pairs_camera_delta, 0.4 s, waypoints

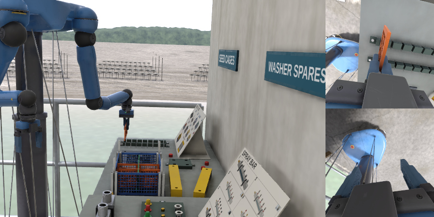R -605 175 1572, -4 98 17, -55 12 -83, 94. L -243 129 2321, -3 98 17, 100 3 2, 8. Base. Camera 1459, 4 -98 -17

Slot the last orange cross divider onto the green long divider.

R: position x=+0 y=+0 z=+0 | L: position x=+50 y=-24 z=-125 rotation rx=-0.4 ry=+8.1 rz=+1.4 grip=-8 | base forward=+0 left=+0 turn_left=+0.0
